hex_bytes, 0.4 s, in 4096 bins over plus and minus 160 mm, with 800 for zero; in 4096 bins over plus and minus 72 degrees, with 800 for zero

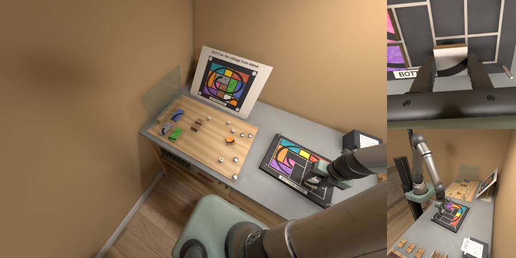R 507 628 166, 0 100 0, 80 0 -60, 41. Base. Camera 690, 0 82 57, 100 0 0

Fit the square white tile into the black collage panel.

7FE7FE9097FF8007F0BBA800800800
